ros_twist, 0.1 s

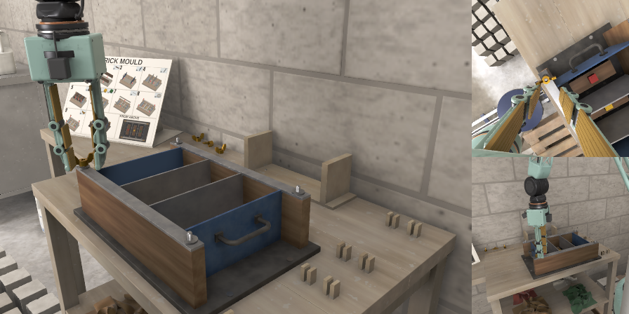R 527 163 153, 1 0 -100, 71 -71 1, 48. Base. Camera 164 -610 448, 68 65 -35, 69 -73 -2

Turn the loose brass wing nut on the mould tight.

twist: {linear: {x: 0.087, y: 0.097, z: -0.002}, angular: {x: -0.02, y: 0.00, z: 0.30}}
gripper: {position: 0.048}
cmd_vel: {linear: {x: 0.000, y: 0.000}, angular: {z: 0.00}}
